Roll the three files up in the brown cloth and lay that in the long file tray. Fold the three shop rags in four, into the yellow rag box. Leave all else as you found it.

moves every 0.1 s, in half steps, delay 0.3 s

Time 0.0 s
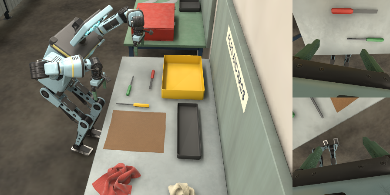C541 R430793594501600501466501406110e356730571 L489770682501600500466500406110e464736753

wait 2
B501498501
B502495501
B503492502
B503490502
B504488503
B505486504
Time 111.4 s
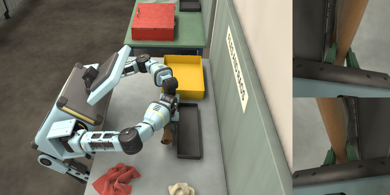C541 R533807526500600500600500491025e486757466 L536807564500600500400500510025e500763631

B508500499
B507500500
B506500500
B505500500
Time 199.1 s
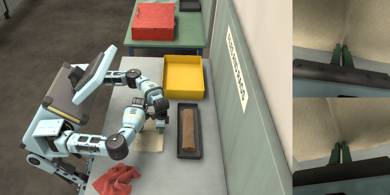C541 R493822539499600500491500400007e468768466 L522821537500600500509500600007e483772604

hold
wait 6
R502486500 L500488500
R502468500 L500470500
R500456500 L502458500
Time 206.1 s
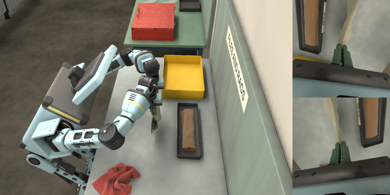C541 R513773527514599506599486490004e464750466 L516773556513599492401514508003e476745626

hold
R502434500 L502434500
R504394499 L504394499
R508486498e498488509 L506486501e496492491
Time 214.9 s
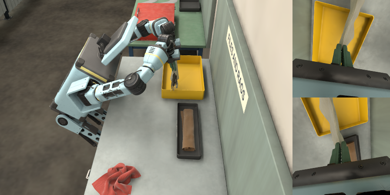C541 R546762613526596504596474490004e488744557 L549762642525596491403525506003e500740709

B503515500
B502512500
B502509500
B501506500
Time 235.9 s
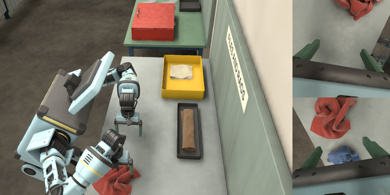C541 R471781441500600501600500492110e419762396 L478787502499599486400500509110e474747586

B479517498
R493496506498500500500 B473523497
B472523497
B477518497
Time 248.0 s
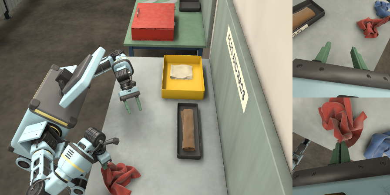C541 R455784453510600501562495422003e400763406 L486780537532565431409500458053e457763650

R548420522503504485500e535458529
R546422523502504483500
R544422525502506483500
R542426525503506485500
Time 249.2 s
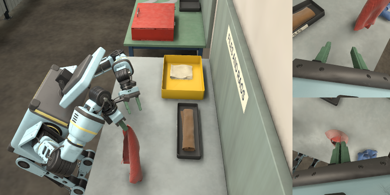C541 R482735470542591505550482415003e420736429 L486779537532565431409500458053e457763650

R522454544502504491500
R516466537503504493500
R512478528503502493500
R507492521
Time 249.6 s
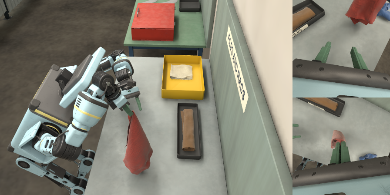C541 R488723480546589506547481414003e424729440 L486780537532565431409500458053e457763650

R501504514500500500500
R500514510498500502500
R502522508
R501532506501500504500e501510487
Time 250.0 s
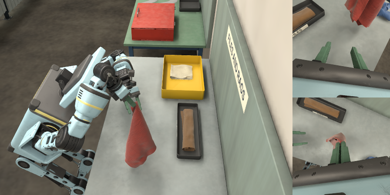C541 R490719486549587506545481413003e426727444 L486779537532565431409500458053e457763650

R500536502
R500524500
hold
hold
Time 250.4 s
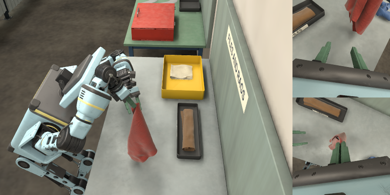C541 R490725488547588506545482413003e426729442 L486779537532564431409500458053e457763650

hold
hold
hold
hold
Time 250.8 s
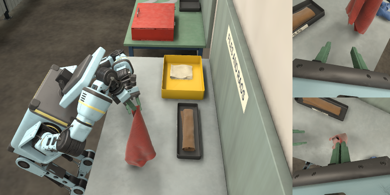C541 R490727488547588506545482413003e426730441 L486779537532565431409500458053e457763650

hold
hold
hold
hold
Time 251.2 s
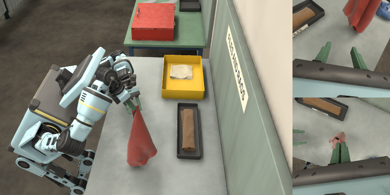C541 R490727488547588506546482413003e426730441 L486779537532565431409500458053e457763650

hold
hold
hold
hold
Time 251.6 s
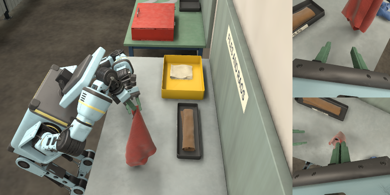C541 R490727488547588506546482413003e426730441 L486779537532565431409500458053e457763650

hold
hold
hold
hold
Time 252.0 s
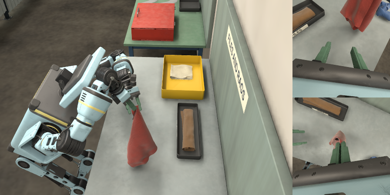C541 R490727488547588506546482413003e426730441 L486779537532565431409500458053e457763650

hold
hold
hold
hold
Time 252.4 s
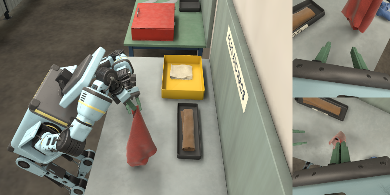C541 R490727488547588506546482413003e426730441 L486779537532565431409500458053e457763650

hold
hold
hold
hold
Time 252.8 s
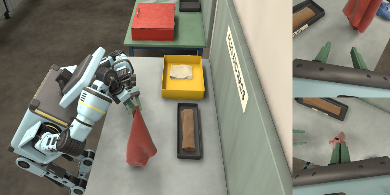C541 R490727488547588506546482413003e426730441 L486779537532565431409500458053e457763650

hold
hold
hold
hold
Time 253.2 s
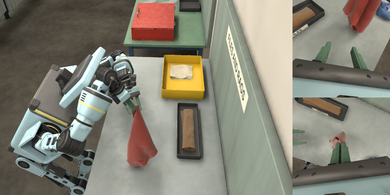C541 R490727488547588506546482413003e426730441 L486779537532565431409500458053e457763650

hold
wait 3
L497502478500486498500
L493506459497474497497e514470460
L491506451497470497500
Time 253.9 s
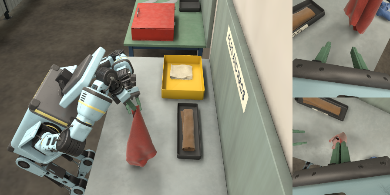C541 R490727488547588506546482413003e426730441 L486779537532565431409500458053e457763650

L491506451497470497500
L489506451497470497500
L490506453497470497496
L492504455497470497500
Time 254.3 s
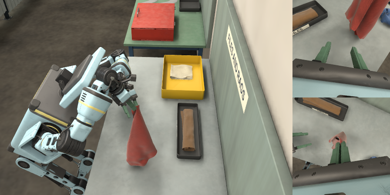C541 R490727488547588506545482413003e427730441 L485781529546563437419501442053e461757638

L492504453497468497500
L490506453497468497500
L490506455497470497497e499476412
L490504455497470495500
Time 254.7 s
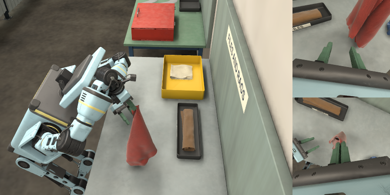C541 R490727488547588506545482413003e427730441 L483782518561560448434501425047e464753621

L489504457497472495500
R500500500 L492504473498484498500
hold
hold
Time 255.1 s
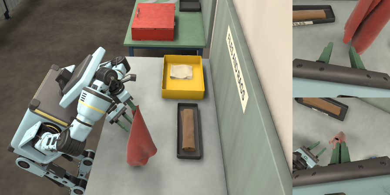C541 R490727488547588506545482413003e426730441 L480783508573557462453501411044e463749601

L500500502500500500500
hold
hold
hold
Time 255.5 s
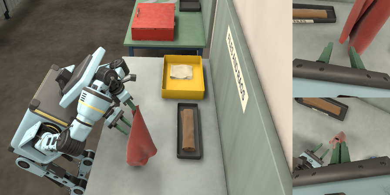C541 R490727488547588506546482413003e426730441 L480783506575556465458500409044e463749599

hold
hold
hold
hold
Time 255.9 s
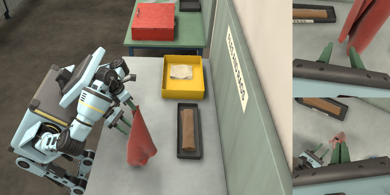C541 R490727488547588506546482413003e426730441 L480783506575556465458500409044e463749599

hold
L517506492500500500496
L533512482500500500492
L535516482
L530516485
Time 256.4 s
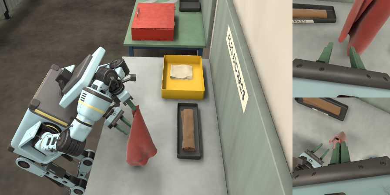C541 R490727488547588506546482413003e426730441 L481784506575556465458500409040e463750599

L526512488e501506494
L522512489
L519512492
L517512492
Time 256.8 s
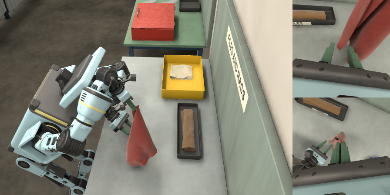C541 R490727488547588506545482413003e427730441 L488787502575556465458500409036e463753597

L513512493
L509510496
L505506497
L502502500
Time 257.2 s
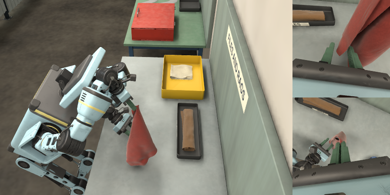C541 R490727488547588506546482413003e427730442 L492790500575556465458500409036e464755596

hold
hold
L500500500500500500464
hold
hold
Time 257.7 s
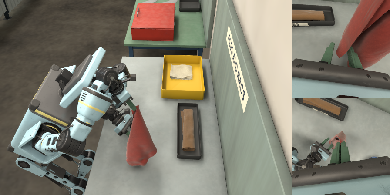C541 R490727488547588506546482413003e427730442 L493790500575556465458500409036e464755595

hold
hold
hold
hold
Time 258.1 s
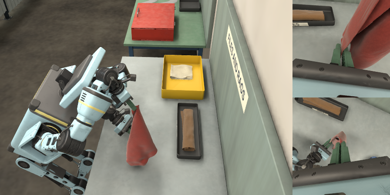C541 R490727488547588506546482413003e427730442 L493790500575556465458500409002e464755595

hold
hold
R500500500496494499500 L490494512506506501500
R500500502491488498500 L481488527513512501500
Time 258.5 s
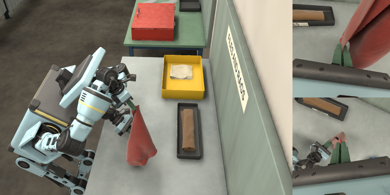C541 R490727488547588506546482413003e427730442 L493790500575556465458500409002e464755595

R501498504489486498500 L479484535513514503500
R501498504491486498500 L481484535513516503500
R500500502491486498500 L485482536515516503500e494476538
R500502502491486498500 L488478538515514503500e492474539
